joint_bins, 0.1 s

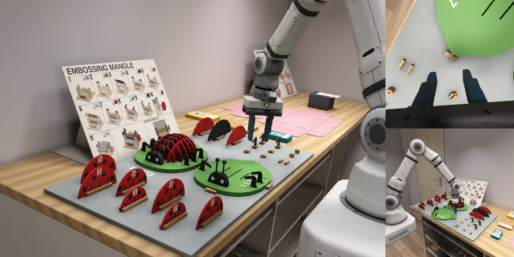R joints 33 28 116 0 36 16, 453 -251 97, 0 0 -100, 75 67 0, 39. Torso joints 540. Base. Camera -6 884 459, 50 -82 -28, -83 -54 10

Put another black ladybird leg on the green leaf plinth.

132 135 115 128 134 145 91 128 128 128 128
